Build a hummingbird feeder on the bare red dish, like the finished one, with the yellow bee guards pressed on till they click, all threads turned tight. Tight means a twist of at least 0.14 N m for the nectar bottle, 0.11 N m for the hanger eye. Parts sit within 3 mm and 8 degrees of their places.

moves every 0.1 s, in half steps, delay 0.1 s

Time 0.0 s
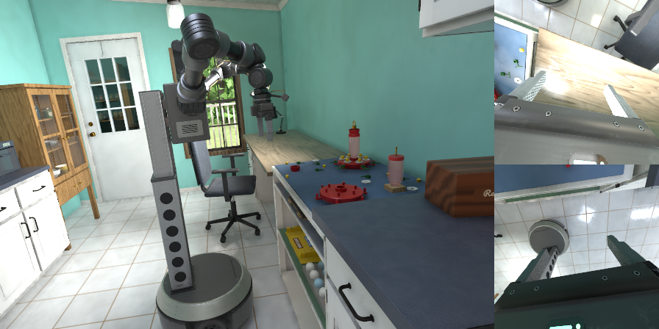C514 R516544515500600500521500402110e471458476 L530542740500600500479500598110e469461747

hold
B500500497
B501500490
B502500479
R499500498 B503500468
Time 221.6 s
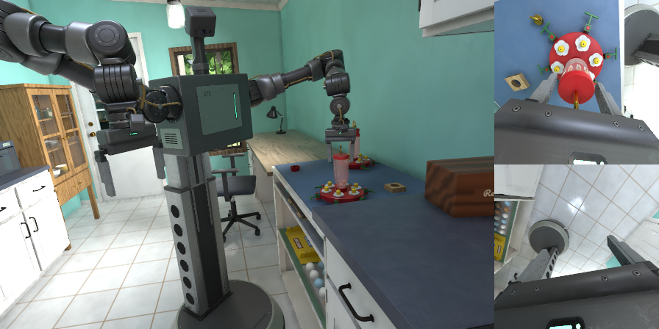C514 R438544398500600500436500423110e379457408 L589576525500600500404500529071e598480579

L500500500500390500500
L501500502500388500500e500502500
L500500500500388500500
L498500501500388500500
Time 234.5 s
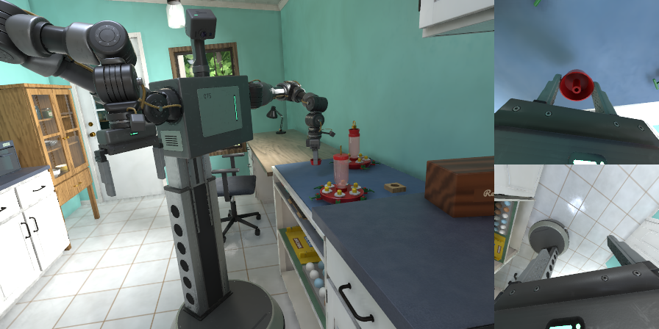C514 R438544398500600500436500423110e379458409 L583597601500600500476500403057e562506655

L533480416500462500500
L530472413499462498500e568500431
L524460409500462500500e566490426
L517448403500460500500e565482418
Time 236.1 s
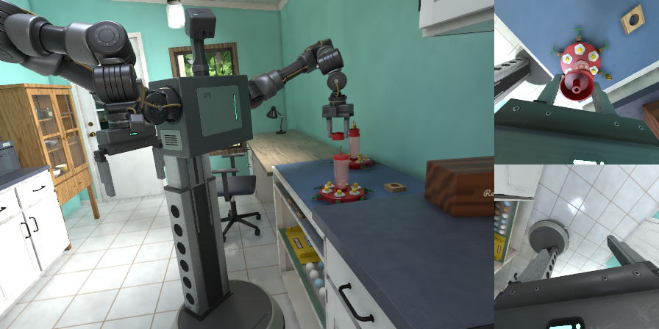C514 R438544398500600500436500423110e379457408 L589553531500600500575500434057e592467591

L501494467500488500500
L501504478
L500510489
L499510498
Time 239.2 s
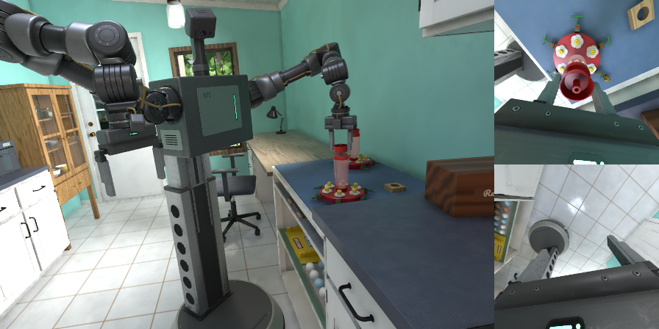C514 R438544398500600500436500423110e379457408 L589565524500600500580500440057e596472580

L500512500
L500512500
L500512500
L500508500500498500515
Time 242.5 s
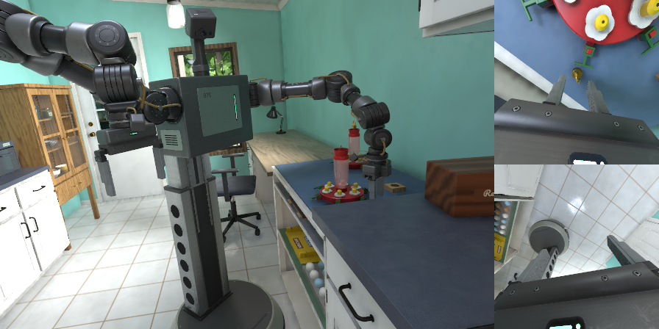C514 R438544398500600500436500423110e379457408 L611604491500600500580500561040e594504543

hold
L501516502
L501536502
L499550503
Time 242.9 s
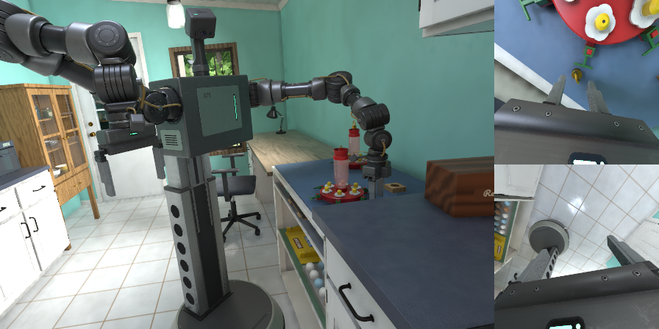C514 R438544398500600500436500423110e379457408 L611606492500600500579500561040e594505543

L501550502
L501538502
L500524500
L498510501
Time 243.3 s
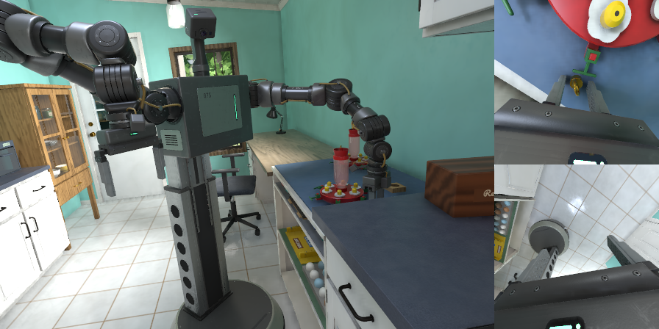C514 R438544398500600500436500423110e379457408 L611615492500600500579500561040e593512541

hold
L500500500
L500500500500500500474
hold
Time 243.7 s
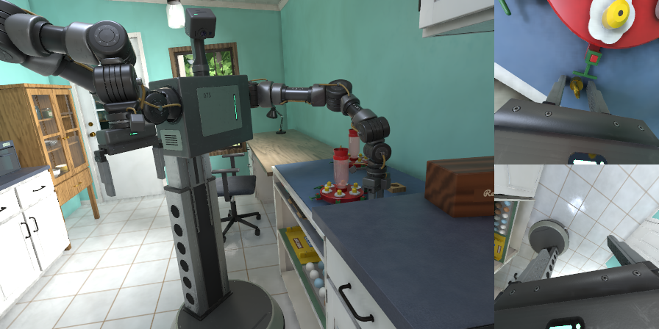C514 R438544398500600500436500423110e379457408 L611616492500600500579500561040e593513541

L500500500
hold
hold
hold
L500480500
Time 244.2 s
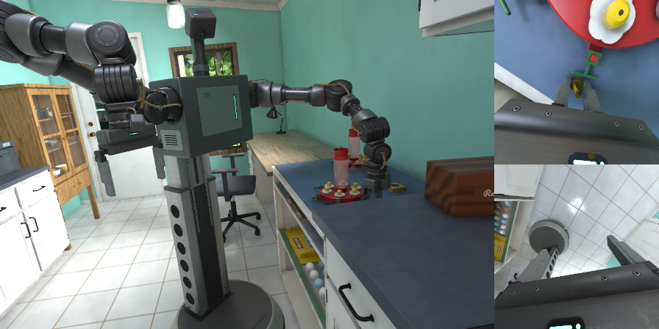C514 R438544398500600500436500423110e379457408 L611616492500600500579500561023e593513541

L500456500
L499426503
L495406509e511434526
L491394515e509420531
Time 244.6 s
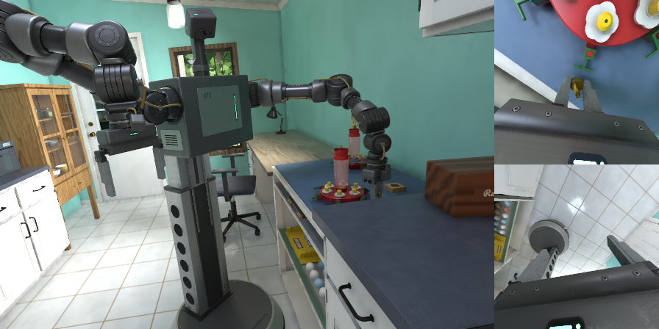C514 R438544398500600500436500423110e379457408 L610605492501600500579500561023e594507543

L484392524501502502500
L477396534501506502500
L474398542501512502500
L468406553501514502500
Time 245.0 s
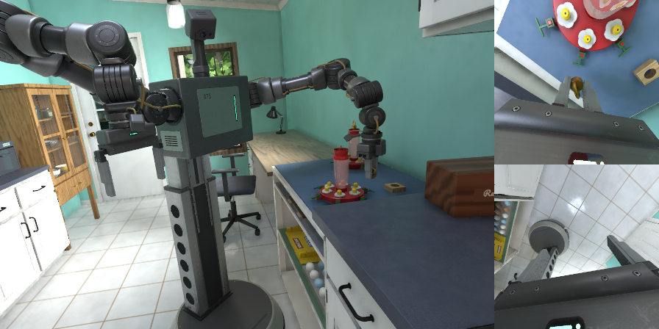C514 R438544398500600500436500423110e379458409 L607583497501600500581500558023e596492552

L463412560501516502500e502436571
L460416563500514500500e495428570
L458420564500514500500e487426566
L458426564501514502500e484436570
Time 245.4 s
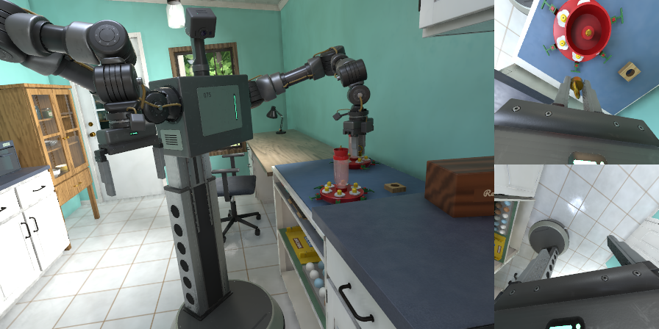C514 R438544398500600500436500423110e379457408 L599565509501600499587500549023e597478566

L461432560501514502500e484450564
L465444554501514502500e483456555
L471460545503510501500e481460543
L480482530503506501500e488476523
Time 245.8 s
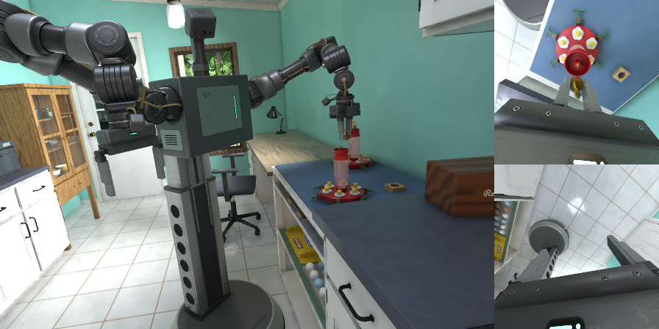C514 R438544398500600500436500423110e379457408 L591552521500600499591500541023e593466579

L489500516e497494512
L496508506e502502506
L499510503e503504501
L500508500
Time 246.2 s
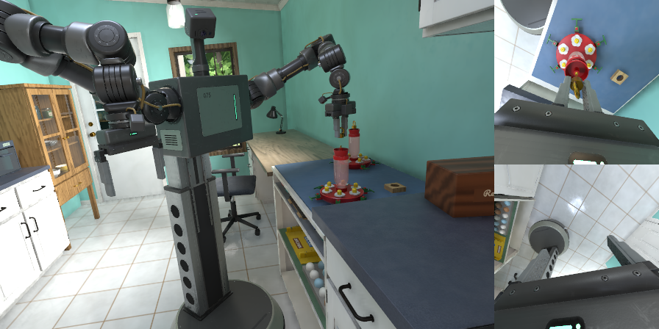C514 R438544398500600500436500423110e379457408 L589551524500600500592500539023e592463583

hold
hold
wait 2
L500500500
L500504500
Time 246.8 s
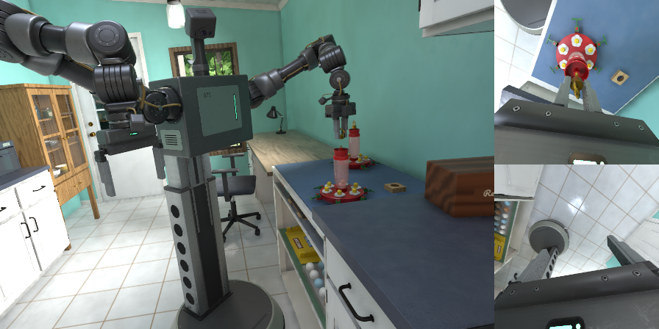C514 R438544398500600500436500423110e379457408 L589552524500600500592500539023e592464583

L498508501
L498510501
L500510500
L500512500
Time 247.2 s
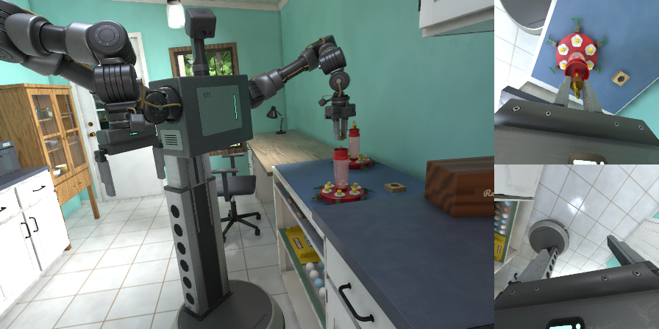C514 R438544398500600500436500423110e379457408 L589554524500600500592500539023e592465582

L500512500
L500512500
L500512500
L500512500
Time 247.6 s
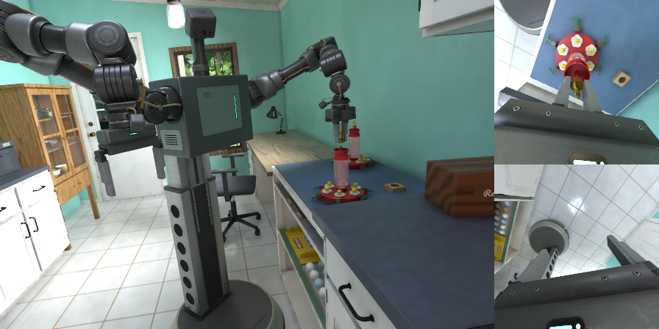C514 R438544398500600500436500423110e379457408 L589557524500600500592500539023e593466582

L500512500
L500510500
L498510501
L500512500
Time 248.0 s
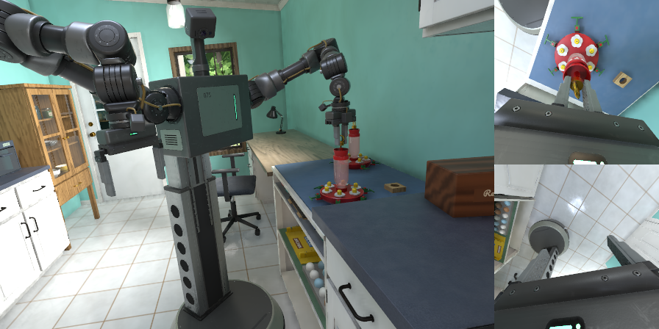C514 R438544398500600500436500423110e379457408 L589559524500600500592500539023e594468581

L500512500
L500512500
L500508500498500501500
L500500500500500500500
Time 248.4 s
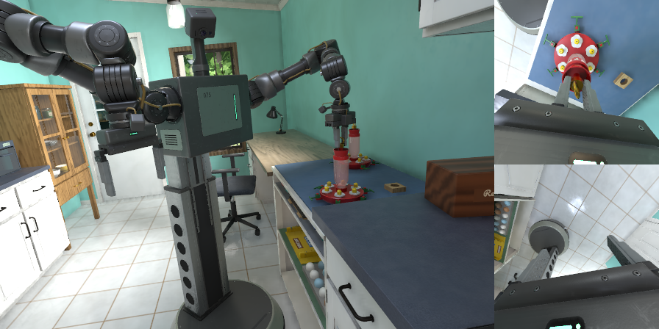C514 R438544398500600500436500423110e379457408 L589561524500600500592500539023e594469581

hold
hold
hold
hold
hold
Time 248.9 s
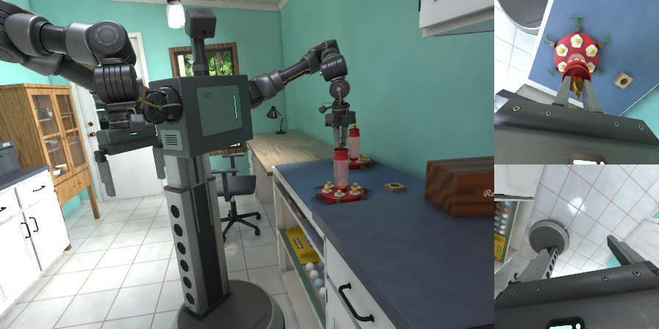C514 R438544398500600500436500423110e379457408 L589561524500600500592500539023e594469581

L500506500
L500510500498508501500
L500512500498544501500
L500512500500586500500
L500512500501610502500e498494494
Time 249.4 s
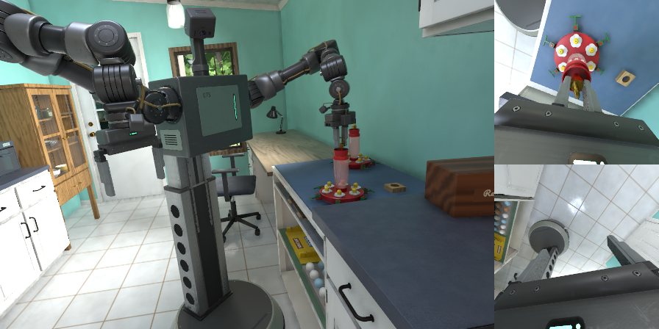C514 R437544398500600500436500423110e379457408 L589561524500600499596500528023e595470582

L500512500501614502500
L500512500500614500500
L500512500500614500500
L500512500500616500500e499496492
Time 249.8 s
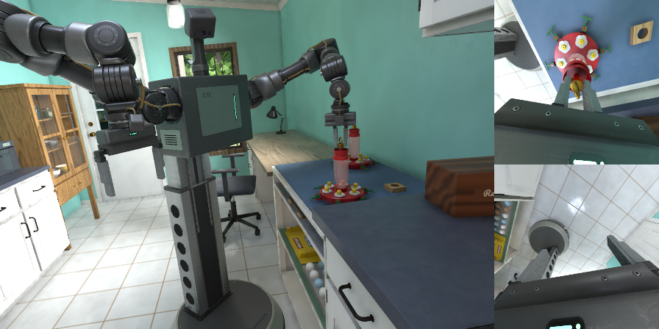C514 R437544398500600500436500423110e379457408 L589561524500600499588500452023e594468581

L500512500500616500500
L500510500500614500500
L500510500500616500500e504514500
L500510500500616500500e506518499
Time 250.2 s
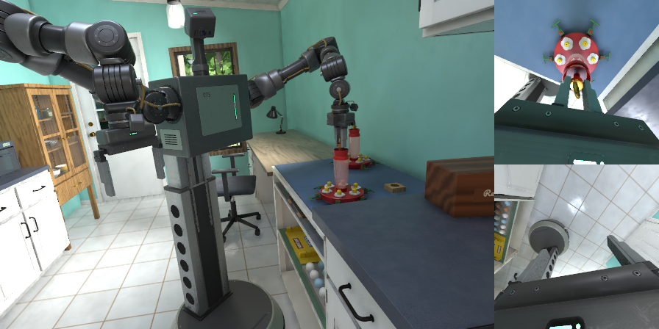C514 R437544398500600500436500423110e379457408 L589561524500600499525499403023e594467581

L500510500500614500500e504510498
L500510500500614500500e500502496
L500510500500616500500e499500494
L500510500500616500500e500498496
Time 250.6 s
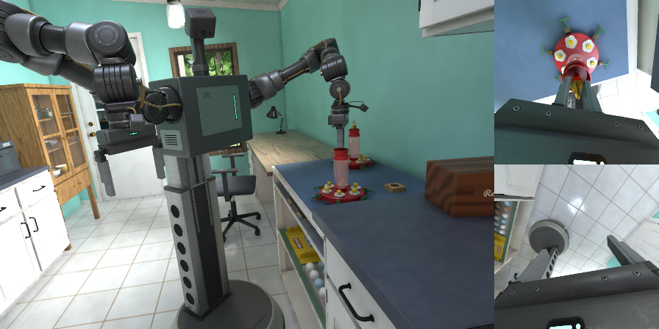C514 R437544398500600500436500423110e379457408 L589561524500600500448500415022e594468581

L500510500500616500500e500500496
L500510500500614500500e504510500
L500510500500614500500e508518503
L500510500500616500500e505512502
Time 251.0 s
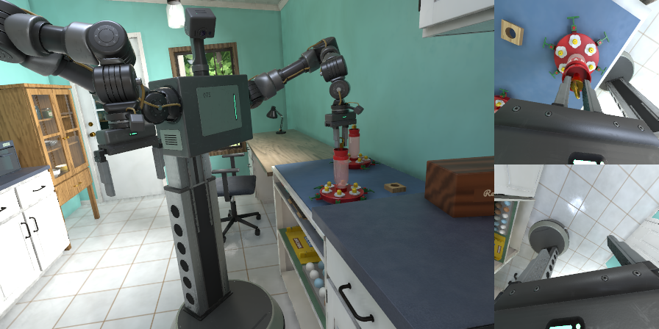C514 R437544398500600500436500423110e379457408 L589561524500600500402500480023e594467580

L500510500500616500500e502504499
L500510500500616500500e499498498
L501510502500614500500e499498498
L501510502500614500500e498498496
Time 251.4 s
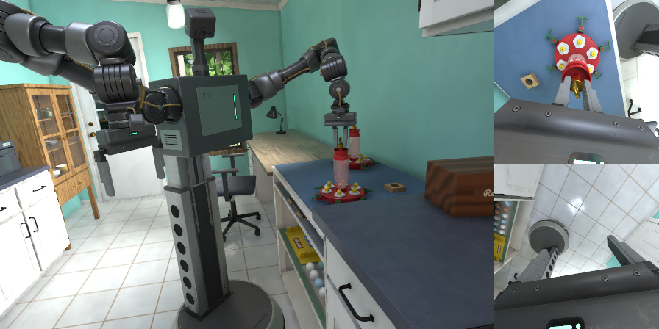C514 R437544398500600500436500423110e379457408 L589561524500600500418500557022e594468581

L500510500500616500500e498498496
L500510500500614500500e498498494
L500510500500606500500e498496496
L500510500501570502500e500500496
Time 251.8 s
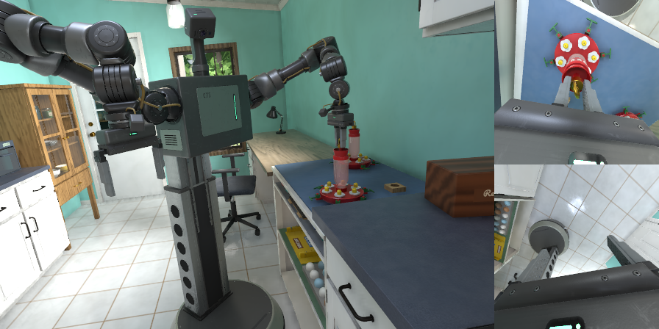C514 R437544398500600500436500423110e379457408 L589561524500600499494501600022e593466580

L500510500501530502500
hold
hold
L500504500
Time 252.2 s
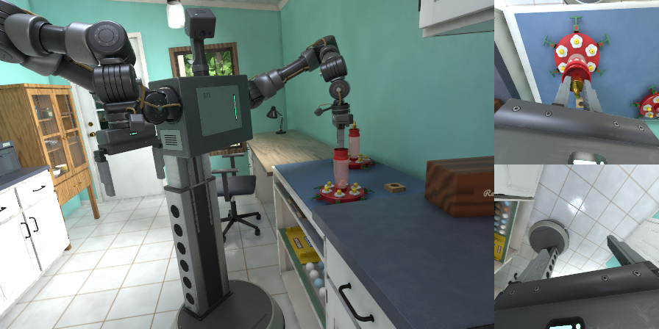C514 R437544398500600500436500423110e379457408 L589561524500600500516500599022e593466580

L500500500500500500515
hold
hold
hold
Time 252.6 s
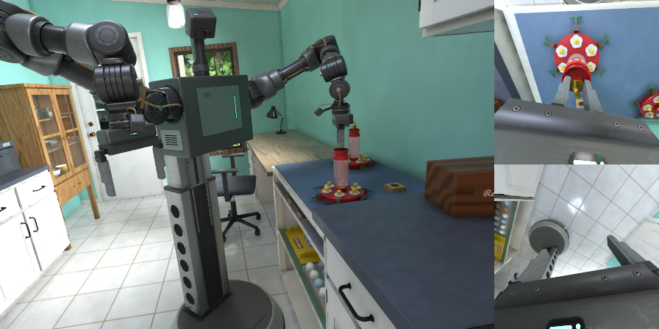C514 R438544398500600500436500423110e379457408 L589561524500600500516500599031e593465580

L500498500500494500500
L500500500500458500500
L502500499500420500500
L501500502500398500500
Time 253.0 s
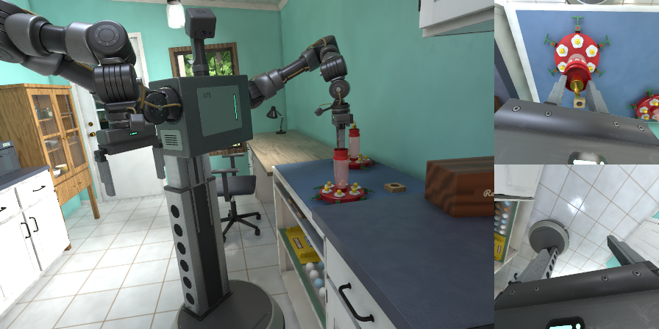C514 R438544398500600500436500423110e379457408 L589561524500600500504500600037e593466580

L501500502500394500500e503504501
L500500500500394500500
L500500500500394500500
L500500500500394500500
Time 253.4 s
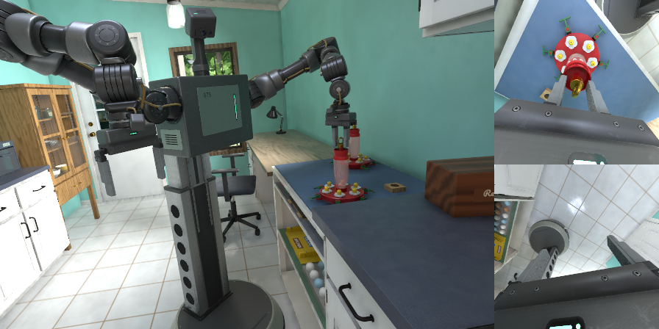C514 R438544398500600500436500423110e379457408 L589561524500600500436500577037e594467580

L500500500500394500500e501504502
L500500500500394500500
L498500501500394500500
L498500501500394500500e503506503
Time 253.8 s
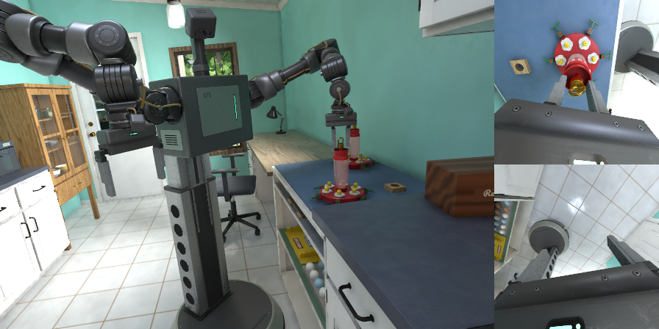C514 R438544398500600500436500423110e379457408 L589561524500600500401500511037e594469581

L500500500500394500500
L500500500500394500500e503506501
L500502500500392500500
L500500500500394500500e501502502
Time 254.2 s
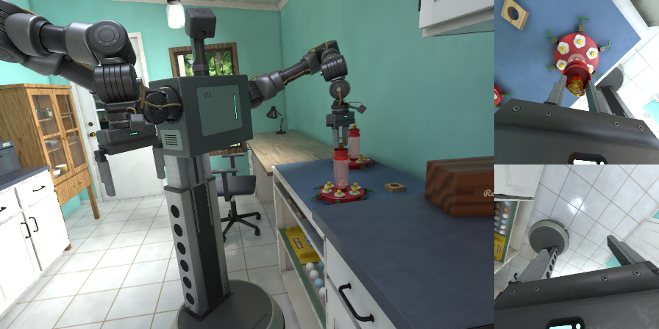C514 R438544398500600500436500423110e379457408 L589561524500600500420500440037e595470581

L501500502500394500500
L501500502500394500500
L500500500500392500500e503506501
L500500500500394500500
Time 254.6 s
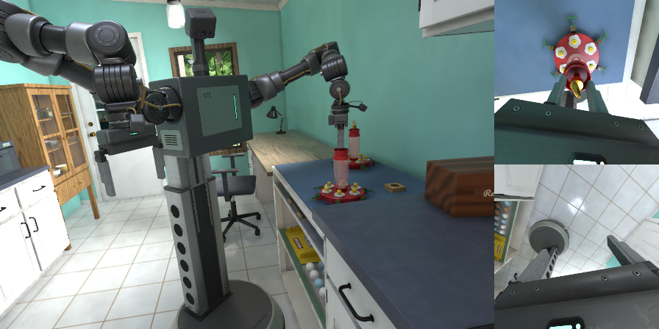C514 R438544398500600500436500423110e379457408 L589561524500600500484500401037e595472582

L500500500500394500500
L500500500500394500500e502502504
L500500500500402500500
L500500500500436500500
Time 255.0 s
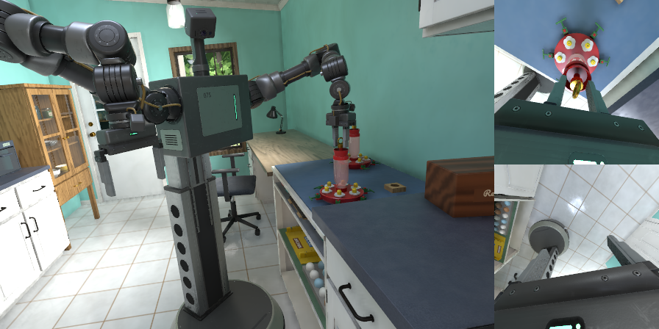C514 R438544398500600500436500423110e379457408 L589561524500600500556500417037e596473582

L498500501500474500500
hold
L500500500500500500476
hold
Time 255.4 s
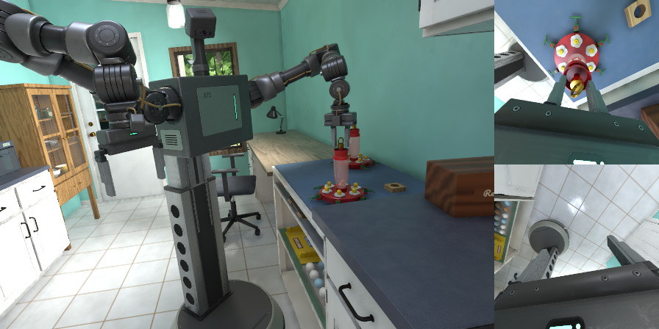C514 R438544398500600500436500423110e379457408 L589561524500600500578500437037e596473582

hold
hold
hold
hold
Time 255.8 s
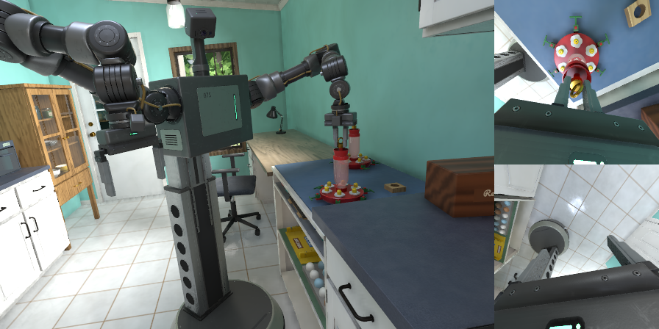C514 R438544398500600500436500423110e379457408 L589561524500600500577500437023e596473582

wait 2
L500506500
L500510500500506500500
L500512500500542500500
L500512500500582500500
L500512500500602500500e499498498
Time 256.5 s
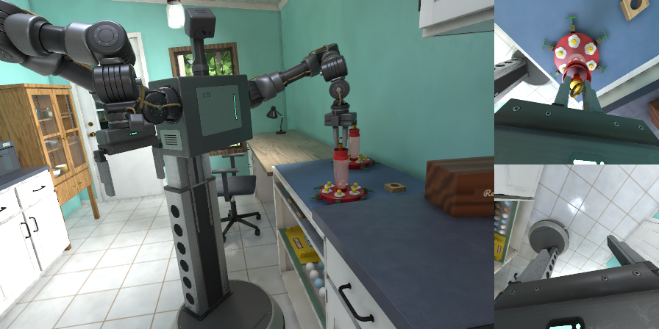C514 R437544398500600500436500423110e379457408 L589561524500600500564500423023e596473582

L500512500500606500500e498496496
L500512500501608502500e498496496
L500512500501610502500e499498498
L500512500500608500500
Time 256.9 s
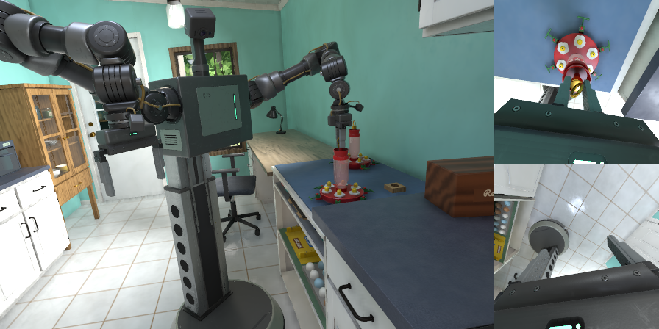C514 R437544398500600500436500423110e379457408 L589561524500600500495500400023e595471581

L500512500500608500500
L500510500500606500500
L500510500501608502500e500496500
L500512500501610502500e498494496
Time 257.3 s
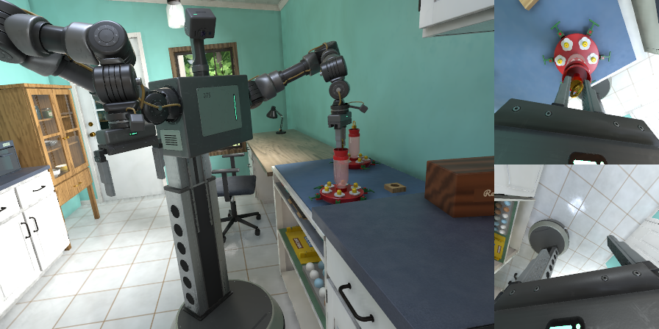C514 R437544398500600500436500423110e379457408 L589561524500600500428500431023e595471581

L500512500500608500500e498496496
L501510502500608500500e499500498
L501510502500608500500e499498498
L500510500501608502500
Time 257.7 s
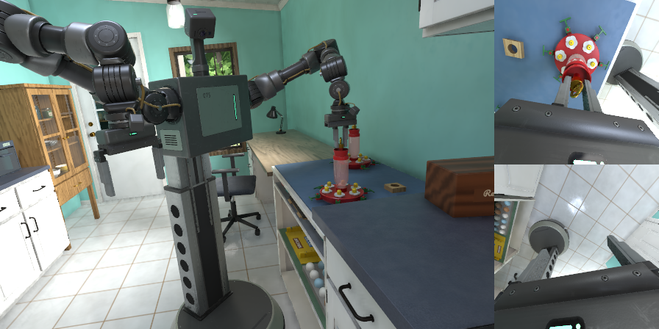C514 R437544398500600500436500423110e379457408 L589561524500600499400500500023e594469581

L500510500500608500500
L500510500500608500500
L500510500500608500500e498496494
L500510500502608499500
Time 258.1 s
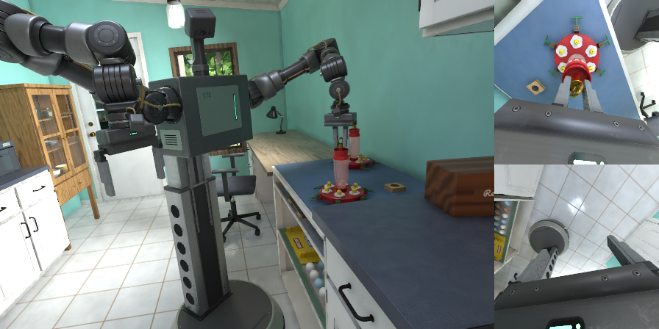C514 R437544398500600500436500423110e379457408 L589561524500600499428501570023e594468581

L500510500500606500500
L501510502500606500500
L501510502501600502500e498496496
L500510500501566502500
